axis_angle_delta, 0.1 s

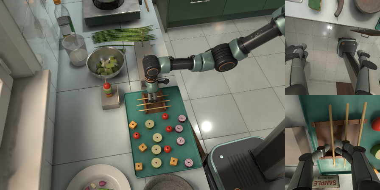R 589 -334 34, 0 0 -100, 10 99 0, 13, tips 0 -16 146, 12 14 147, -12 14 147. L 411 362 278, 0 0 -100, 0 -100 0, 126, tips 0 75 145, 12 -74 147, -12 -74 147. Base. Camera 768 300 1014, -12 -55 -82, -97 25 -3

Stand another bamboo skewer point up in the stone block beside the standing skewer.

right position: 0.0 0.0 0.0; rotation: -0.04 0.12 0.99 0.5; gripper: 0.6; thumb: 0.0 0.6 -0.1; index: 0.0 -0.5 0.0; middle: 0.0 -0.5 0.0
left position: 0.0 0.0 0.0; rotation: 0.90 -0.43 -0.01 0.1
base: 0.0 0.0 0.0
